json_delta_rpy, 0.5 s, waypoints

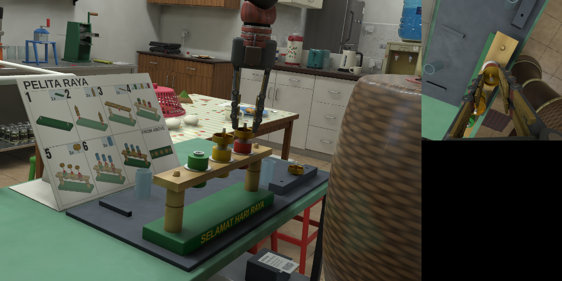R 474 -99 217, 1 0 -100, -83 -55 -1, 31. Camera -76 680 410, 62 -75 -25, -75 -65 9

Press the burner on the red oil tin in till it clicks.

{"arm": {"position": {"x": -6.5, "y": 2.1, "z": -20.1}, "rotation": {"roll": 0.3, "pitch": 0.4, "yaw": 0.0}}}
